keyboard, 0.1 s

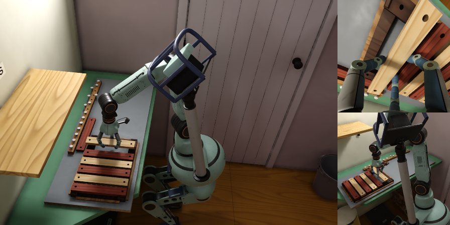R -214 1184 1125, 0 100 0, -7 0 -100, 54, tips 0 -28 147, 31 22 148, -31 22 148. Base. Camera 1262, 4 65 76, 100 -6 0

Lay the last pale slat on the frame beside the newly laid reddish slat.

> f2 s1 x15
